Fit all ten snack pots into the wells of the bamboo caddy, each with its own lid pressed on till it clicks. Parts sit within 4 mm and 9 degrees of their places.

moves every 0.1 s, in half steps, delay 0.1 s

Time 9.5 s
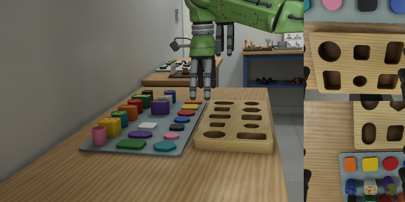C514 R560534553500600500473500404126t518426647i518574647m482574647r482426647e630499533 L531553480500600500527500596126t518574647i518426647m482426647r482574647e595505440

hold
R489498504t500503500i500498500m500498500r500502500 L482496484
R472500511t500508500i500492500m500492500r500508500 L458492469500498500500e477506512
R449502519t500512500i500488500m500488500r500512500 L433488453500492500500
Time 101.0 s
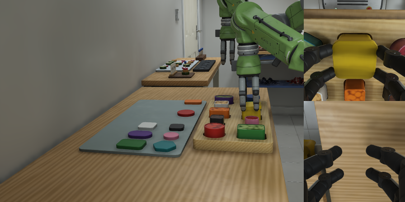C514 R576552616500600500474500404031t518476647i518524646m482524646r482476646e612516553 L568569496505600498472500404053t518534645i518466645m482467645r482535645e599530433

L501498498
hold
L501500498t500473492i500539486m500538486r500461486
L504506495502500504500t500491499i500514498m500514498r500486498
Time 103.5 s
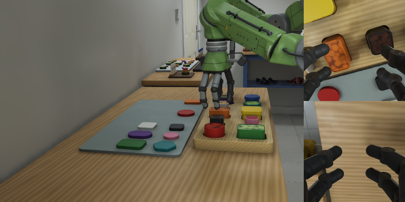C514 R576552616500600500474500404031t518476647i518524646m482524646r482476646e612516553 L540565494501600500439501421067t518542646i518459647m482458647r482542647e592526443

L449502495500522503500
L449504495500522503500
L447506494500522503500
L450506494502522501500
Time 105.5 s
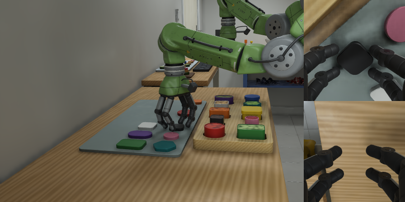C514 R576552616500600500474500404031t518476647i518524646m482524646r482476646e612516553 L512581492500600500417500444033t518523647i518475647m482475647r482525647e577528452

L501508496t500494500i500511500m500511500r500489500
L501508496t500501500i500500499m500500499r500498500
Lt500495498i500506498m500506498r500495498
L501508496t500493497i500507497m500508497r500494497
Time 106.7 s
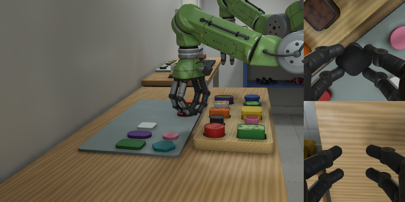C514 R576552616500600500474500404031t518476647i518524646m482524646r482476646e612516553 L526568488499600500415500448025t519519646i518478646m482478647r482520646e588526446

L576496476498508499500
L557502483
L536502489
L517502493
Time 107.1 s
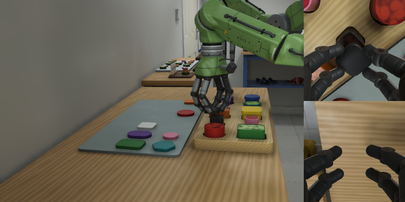C514 R576552616500600500474500404031t518476647i518524646m482524646r482476646e612516553 L539567484499600500413499451025t519519646i518478646m482478647r482520646e597526439

hold
hold
hold
L507502492501508498500
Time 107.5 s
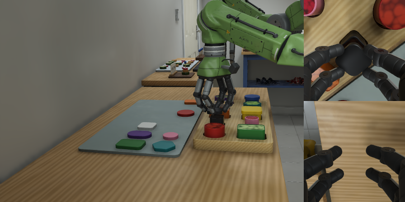C514 R576552616500600500474500404031t518476647i518524646m482524646r482476646e612516553 L539567484500600500413500451025t519519646i518478646m482478647r482520646e598526439

L510506485501514498500
L508512488500510500500
L504518495
L501520498
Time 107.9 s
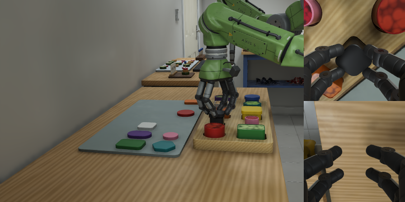C514 R576552616500600500474500404031t518476647i518524646m482524646r482476646e612516553 L540571482500600500410500457025t519519646i518478646m482478647r482520646e600526437

L501518498
L501510498
hold
hold
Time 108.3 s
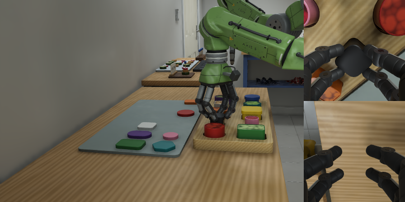C514 R576552616500600500474500404031t518476647i518524646m482524646r482476646e612516553 L540572483500600500410500457025t519519646i518479646m482478646r482520646e600527437

hold
L501508498t499487496i501519494m501519493r501483494
L501510498t499476489i501534484m501535483r501467484
L501514498t499466481i500546471m500547470r500455471
L501518498500500500500t499466480
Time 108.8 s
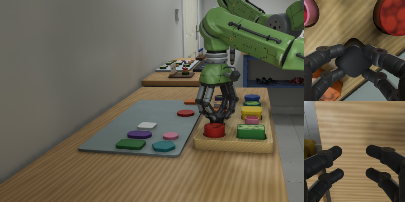C514 R576552616500600500474500404031t518476647i518524646m482524646r482476646e612516553 L540572483500600500410500457021t519517646i518480645m482481645r482518645e600527437

L503522497m501545472
L501526496m500544472
Lt498468482
L501520498
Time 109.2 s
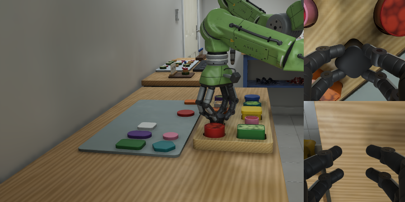C514 R577552616499600500474500404031t518476647i518524646m482524646r482476646e612516553 L540573483499600501410500457020t520516645i518481645m482481645r482518645e600528437

L501506498
L500492497
L500480500495500496500
L500472503493500496500
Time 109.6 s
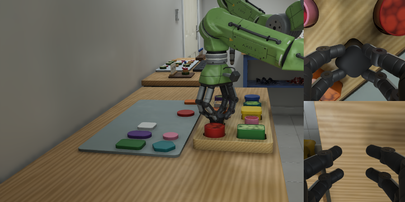C514 R576552616500600500474500404031t518476647i518524646m482524646r482476646e612517553 L540571483501600499410500457020t520516645i518481645m482481645r482518645e599527438

L502480501
hold
hold
hold
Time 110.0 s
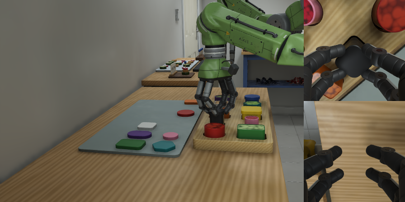C514 R576552616500600500474500404031t518476647i518524646m482524646r482476646e612516553 L540569483502600497410500457020t520516645i518481645m482481645r482518645e598525439

L501506496503496503500t498475487i500536481m500535481r500465481
L501514493507494504500t499491497i500514496m500513496r500487496
L502516494506496502500t500501500i500500501m500500501r500500501
L504514495t500501500i500499500m500499500r500501500
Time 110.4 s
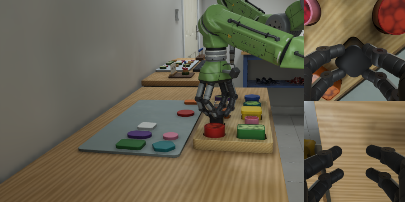C514 R576552616500600500474500404031t518476647i518524646m482524646r482476646e612516553 L540571482500600500411500455023t521518646i518479646m482480646r482519646e600527437

L503510497t500501499i500499499m500499499r500501499
Lt500501499i500499499m500499499r500501499
L501502498t499506500i500495500m500495500r500505500
Lt499508501i500494501m500493501r500507501
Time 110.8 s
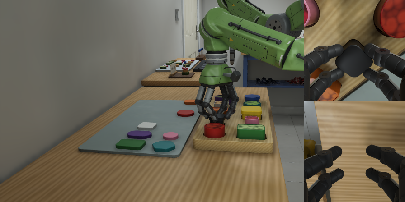C514 R576552616500600500474500404031t518476647i518524646m482524646r482476646e612516553 L540573482500600500411500454029t521521645i518476646m482477645r482522645e600528437

Lt498509501i500493501m500493501r500508501
Lt499504501i500497501m500497501r500504501
L501498498t499503500i500497500m500497500r500504500
L501488498t499507500i500493500m500493500r500508500
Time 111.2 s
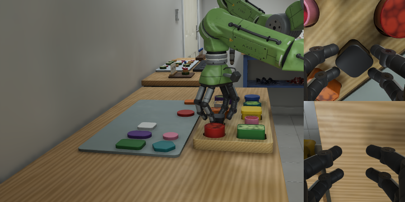C514 R576552616500600500474500404031t518476647i518524646m482524646r482476646e612516553 L540573482500600500411500454042t519529646i518471647m482471647r482529646e600528437

L500476497t500509500i500492500m500491500r500509500
L491460495500496500500i500493500
L481450494500492500500
L472466492500484500500t500501500e483480514
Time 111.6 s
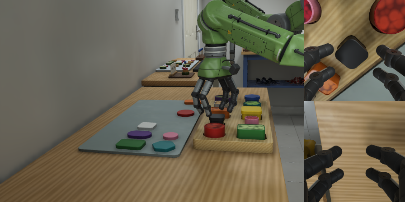C514 R576552616500600500474500404031t518476647i518524646m482524646r482476646e612516553 L538565482500600500412500452058t519537646i518463647m482463647r482537646e598524439

Re500502500 L467488490500476500500e484484513
L465498488500470500500
L465498488500470500500
L465500488500470500500
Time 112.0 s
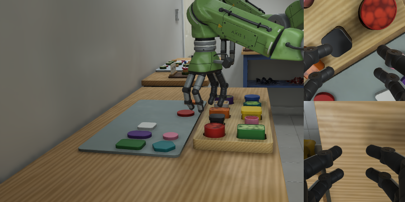C514 R576552616500600500474500404031t518476647i518524646m482524646r482476646e612517553 L529563480501600500426501433059t519537646i518463647m482463647r482537646e593523442

L465500488499470502500
L465498488499470502500
L467500490502470501500
L467502490502470501500
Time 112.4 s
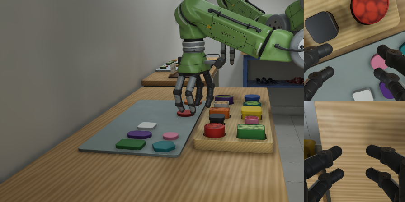C514 R576552616500600500474500404031t518476647i518524646m482524646r482476646e612517553 L521564478500600500443500418059t519537646i518463647m482463647r482537646e588523444

L467506490500472500500
L467506490500472500500
L464510490499470502500
L458522488499468502500
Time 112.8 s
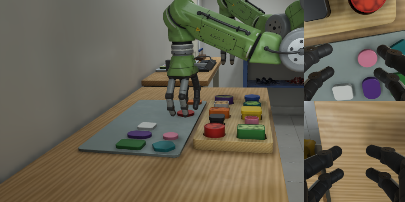C514 R576552616500600500474500404031t518476647i518524646m482524646r482476646e612517553 L515565476500600500460500408059t519537646i518463647m482463647r482537646e582525446

L452536485500470500500
L462542489502482501500
L480542493
L494532495
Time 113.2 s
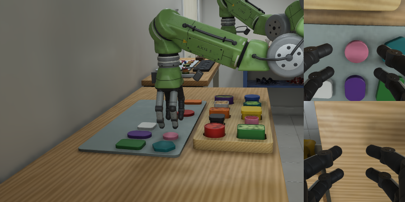C514 R576552616500600500474500404031t518476647i518524646m482524646r482476646e612517553 L506575474501600500473500404059t519537646i518463647m482463647r482537646e577528447

L500520497
hold
hold
hold
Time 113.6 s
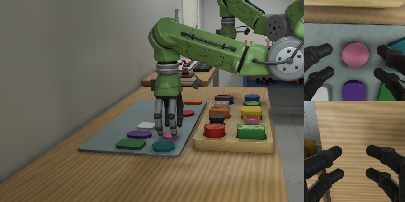C514 R576552616500600500474500404031t518476647i518524646m482524646r482476646e612517553 L506577474500600500473500404059t519537646i518463647m482463647r482537646e577529447

L501500498
L501502498t500497500i500503500m500503500r500497500e497512500
L501512498t500492500i500508500m500508500r500492500e499516502
L500524497t500488500i500512500m500512500r500488500e500510500
L500524497t500488500i500512500m500512500r500488500
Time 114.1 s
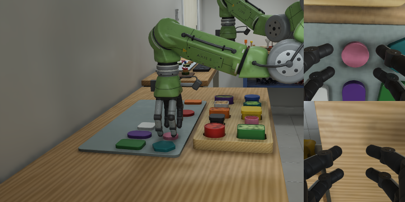C514 R576552616500600500474500404031t518476647i518524646m482524646r482476646e612517553 L506579474500600500473500404050t519533646i518467647m482467647r482533647e577531447

L503518497t500488500i500512500m500512500r500488500
L503510497t500489500i500512500m500512500r500488500
Lt500499499i500504499m500503499r500497499
Lt500497499i500507498m500506498r500495498
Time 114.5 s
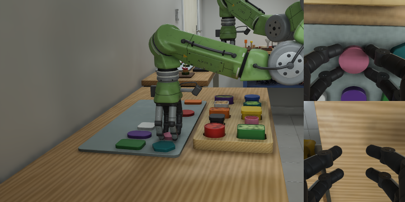C514 R576552616500600500474500404031t518476647i518524646m482524646r482476646e612517553 L506581474500600501473500404026t519520647i518478647m482478647r482521647e577532447

hold
L503504497i500505499
L504500498
L507484498
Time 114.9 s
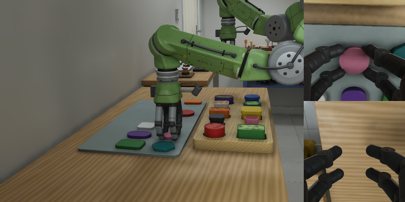C514 R576552616500600500474500404031t518476647i518524646m482524646r482476646e612517553 L506581474500600500473500404026t519520646i518479646m482479646r482521646e577532447

L517462499i500505499
L543446500
L570444502
L590456503
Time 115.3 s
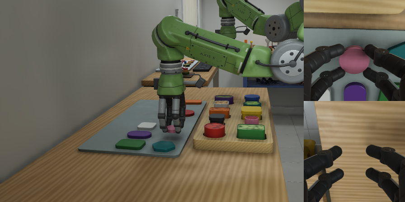C514 R576552616500600500474500404031t518476647i518524646m482524646r482476646e612517553 L514572474499600500473500404026t519520646i518479646m482479646r482521646e583530445

L598472505
L601484505
L601492505
L604498505e569486454
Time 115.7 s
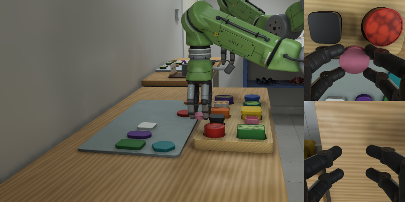C514 R576552616500600500474500404031t518476647i518524646m482524646r482476646e612517553 L533567475499600500473500404026t519520646i518479646m482479646r482521646e599529438

L604500502
L598502503
L590504503
L565502501
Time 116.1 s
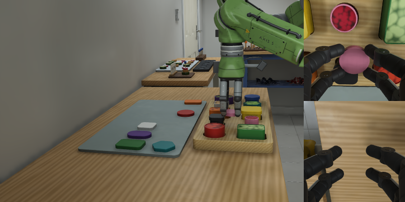C514 R576552616500600500474500404031t518476647i518524646m482524646r482476646e612517553 L556567477499600500473500404026t519520646i518479646m482479646r482521646e610527426

L540502500
L518502500
hold
hold
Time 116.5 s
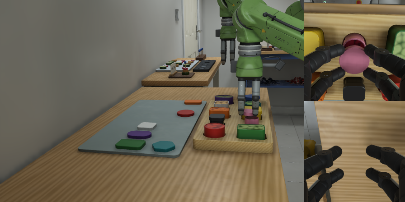C514 R576552616500600500474500404031t518476647i518524646m482524646r482476646e612517553 L561567477500600500473500404026t519520646i518479646m482479646r482521646e612527423

hold
L510502498498500499500
L515506495
L512514495500500497500
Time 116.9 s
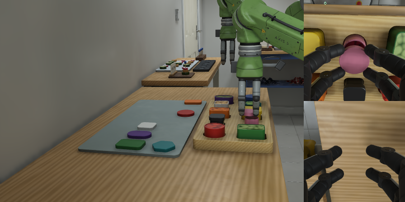C514 R576552616500600500474500404031t518476647i518524646m482524646r482476646e612517553 L563568477500600499473499404026t519520646i518479646m482479646r482521646e612527422

L505518497
L501520498
L500518500
L500510500
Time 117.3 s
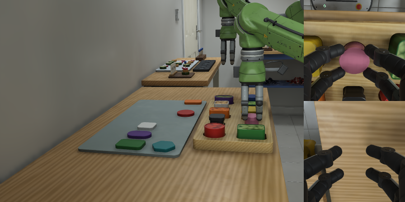C514 R576552616500600500474500404031t518476647i518524646m482524646r482476646e612517553 L563572476502600499473500404026t519520646i518479646m482479646r482521646e613528421

L501506498
hold
Lt499496498m500503499
Lt499493497i500509497m500508498r500491498
L501506498t499482492i500524490m500523491r500476491
L501508498t500471485i500539478m500538479r500461479
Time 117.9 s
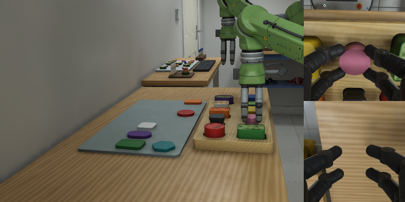C514 R576552616500600500474500404031t518476647i518524646m482524646r482476646e612517553 L563572476501600500473500404024t519520645i518480645m482480645r482520646e613528421

L501512498t500467481i500544472m500543473r500456472
L501518498t499469482i500543473m500542474r500457473
L503522497m500541475r500458474
L503524497t498471484m500541475r500458474
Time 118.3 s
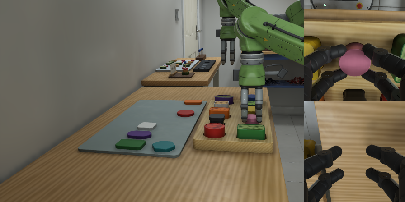C514 R576552616500600500474500404031t518476647i518524646m482524646r482476646e612517553 L563573476501600500473500404019t520517644i518482644m482483644r482518644e613529421

hold
L501518496
L501506496
L501492496
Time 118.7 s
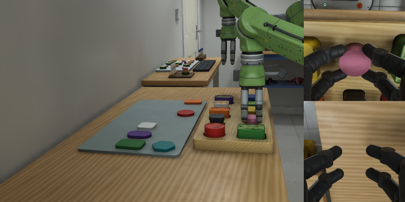C514 R576552616500600500474500404031t518476647i518524646m482524646r482476646e612517553 L563573476501600500473500404019t521517644i518482644m482483644r482518644e613529421

L500480497498500496500
L497472500498500493500
L497480500
L500492500
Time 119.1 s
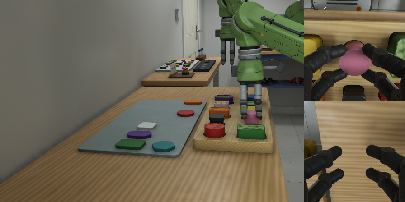C514 R576552616500600500474500404031t518476647i518524646m482524646r482476646e612517553 L563569476505600499473500404019t521517644i518482644m482483644r482518644e611527424

hold
hold
L503508497502500504500t498477489i500534482m500533482r500467482
L504514495502500507500t499492497i500513496m500512496r500487496
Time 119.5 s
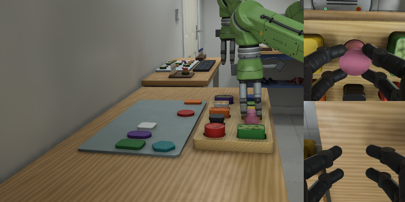C514 R576552616500600500474500404031t518476647i518524646m482524646r482476646e612517553 L563570476503600499473500404020t521517644i518481645m482483644r482518645e612527423

L504516495502500507500t500501500i500500501m500500501r500500501
L503514497t500501500i500499500m500499500r500501500
L501510498t500501499i500499499m500499499r500501499
L501506498t500501499i500499499m500499499r500501499
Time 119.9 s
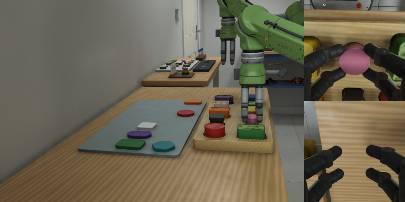C514 R576552616500600500474500404031t518476647i518524646m482524646r482476646e612517553 L563573476501600500473500404025t521520645i518479645m482480645r482521645e613529421

Lt500503499i500498499m500497499r500502499
L501502498t500503500i500498500m500497500r500502500
Li500498500r500502500
Lt500500501m500499500
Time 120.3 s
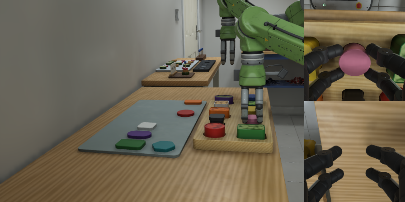C514 R576552616500600500474500404031t518476647i518524646m482524646r482476646e612517553 L563573476501600500473500404030t521523644i518477645m482477644r482523645e613529421

L501496498t499503501i500496501m500496501r500504501
L500476500t499510502i500490501m500489502r500511501
L494456498t498517502i500484502m500483502r500516502
L465454486500506500500t499518501i500482501m500482501r500518501
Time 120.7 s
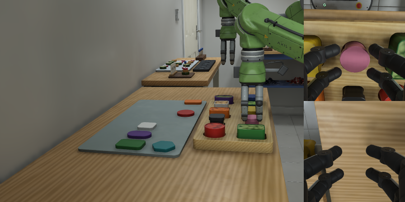C514 R576552616500600500474500404031t518476647i518524646m482524646r482476646e612517553 L563568476501600500473500404048t520532646i518468646m482469646r482532646e613527422

L432462475500516500500t499513500m500487500
L408478469500524500500t499507500
L398494465500530500500
L395500462499532502500m500498500r500502500
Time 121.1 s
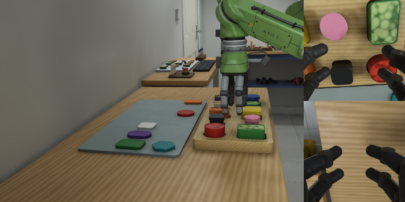C514 R576552616500600500474500404031t518476647i518524646m482524646r482476646e612517553 L545563470502600500458501409073t518545646i518456647m482456646r482544647e608524433

L395500462499532502500
L395502462500534503500
L397504464500534503500
L397512464499532504500
